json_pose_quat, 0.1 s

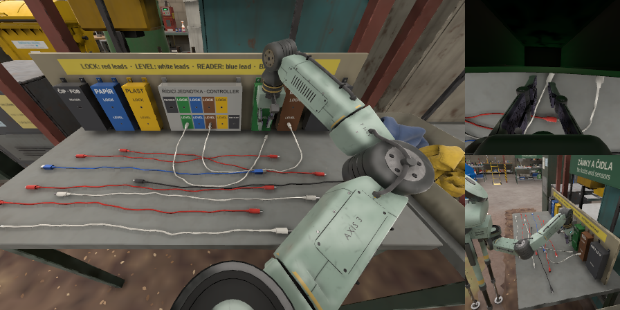R 787 -126 86, 21 0 -98, 2 -100 1, 21. Base. Head 0 42. Camera 240 0 407, 74 0 -67, 0 -100 0
{"arm": {"position": [0.787, -0.126, 0.086], "rotation": [0.002, 0.994, 0.013, 0.107], "gripper": 0.021}, "base": [0.000, 0.000, 0.000], "head": [0.001, 0.732]}

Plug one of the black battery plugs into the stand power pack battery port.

{"arm": {"position": [0.758, -0.136, 0.102], "rotation": [0.004, 0.995, -0.009, 0.103]}}
